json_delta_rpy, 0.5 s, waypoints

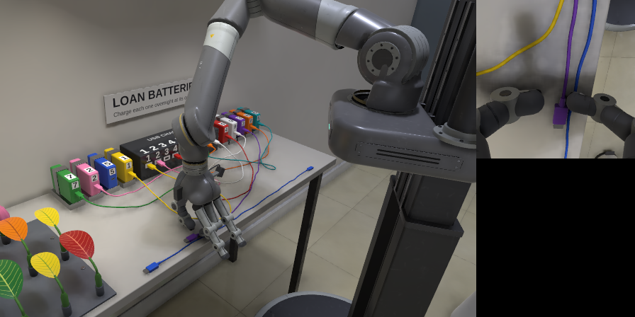R 442 131 8, -6 3 -100, -88 47 7, 22, tips 0 -24 158, 30 123 159, 0 21 160, -30 122 159. Base. Camera 223 848 608, 16 -88 -46, -97 -22 8

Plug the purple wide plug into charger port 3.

{"arm": {"position": {"x": 0.3, "y": 0.0, "z": -4.4}, "rotation": {"roll": 0.1, "pitch": -0.2, "yaw": 0.0}, "grip": 0.10, "thumb": {"thumb_x": 0.0, "thumb_y": 5.3, "thumb_z": 0.4}, "index": {"index_x": 0.0, "index_y": 2.0, "index_z": -2.0}, "middle": {"middle_x": 0.0, "middle_y": -3.9, "middle_z": -0.3}, "ring": {"ring_x": 0.0, "ring_y": 2.0, "ring_z": -2.0}}, "base": {"forward": -0.1, "left": 0.0, "turn_left": 0.0}}
